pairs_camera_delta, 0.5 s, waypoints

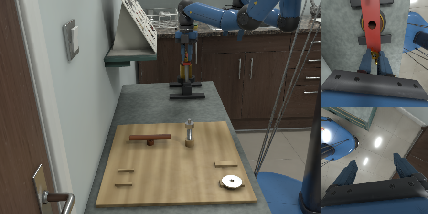R 388 -385 1763, -11 90 42, -58 -41 71, 94. L 122 -231 1523, 4 91 40, 96 7 -27, 20. Base. Camera 1408, -4 -91 -40

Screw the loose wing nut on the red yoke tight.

R: position x=-1 y=+0 z=+0 rotation rx=-0.2 ry=+0.0 rz=+0.0 | L: position x=+0 y=+0 z=+0 rotation rx=+2.5 ry=+57.7 rz=+25.5 grip=-9 | base forward=+0 left=+0 turn_left=+0.0
